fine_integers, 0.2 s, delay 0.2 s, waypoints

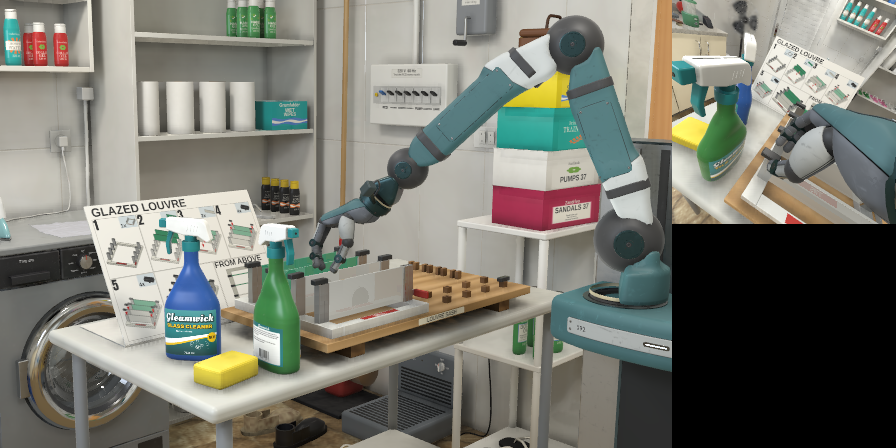R 336 -459 181, 35 -2 -94, 7 -100 4, 24, tips 15 27 124, 21 66 125, 4 67 125. Base. Camera 1395 667 520, -68 -71 -17, -72 69 1
33570,-45935,18120,30592,1121,5589,2433,1506,2717,12412,2107,6637,12507,355,6662,12516,0,0,0

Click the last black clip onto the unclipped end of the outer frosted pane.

30915,-44405,18413,30564,1142,5302,2468,1534,2654,12416,2109,6624,12503,352,6723,12519,53,0,4
